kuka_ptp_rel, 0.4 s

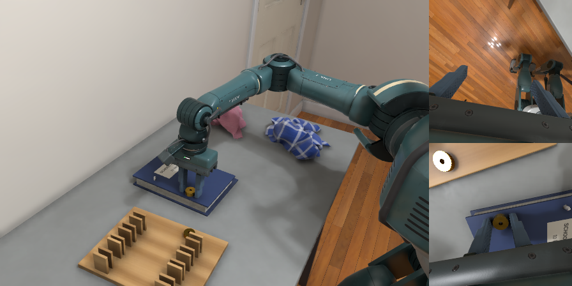R joints 93 50 -97 95 -89 85 -13, 492 -257 48, 0 0 -100, 84 -54 0, 32. L joints 25 128 -2 116 133 -96 19, 273 390 295, 0 0 -100, 0 -100 0, 110. Torso joints 260. Base. Camera 531 490 645, -10 -85 -52, -99 8 7

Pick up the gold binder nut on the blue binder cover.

R: PTP_REL {A1 -1.06, A2 -0.33, A3 0.94, A4 -0.76, A5 -0.37, A6 0.50, A7 -51.93}
L: PTP_REL {A1 0.21, A2 -0.28, A3 -0.51, A4 0.51, A5 -0.38, A6 0.40, A7 0.17}
SET_torso({t1 3.5})
